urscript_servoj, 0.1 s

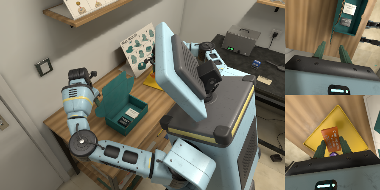R joints 114 56 -97 80 90 -83 -46, 561 -416 896, 0 -1 -100, 94 -34 0, 44. L joints 120 28 -79 74 99 -95 -42, 593 146 1059, 0 -21 -98, -100 -1 0, 45. Torso joints 422. Base. Camera 1 549 1802, 40 -57 -72, -81 -58 1
servoj([1.9832, 0.9708, -1.6871, 1.3905, 1.5718, -1.4431, -0.7978]) # right
rq_move(152) # right
servoj([2.0923, 0.4931, -1.3709, 1.2904, 1.7198, -1.6663, -0.7304]) # left
rq_move(152) # left
set_torso([0.422])
set_base([0.000, 0.000, 0.0000])

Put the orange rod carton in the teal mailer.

servoj([2.0189, 0.9581, -1.7168, 1.5142, 1.5887, -1.4462, -0.5086]) # right
rq_move(159) # right
servoj([2.0914, 0.4933, -1.3713, 1.2914, 1.7192, -1.6656, -0.7297]) # left
set_base([0.000, 0.000, -0.0004])
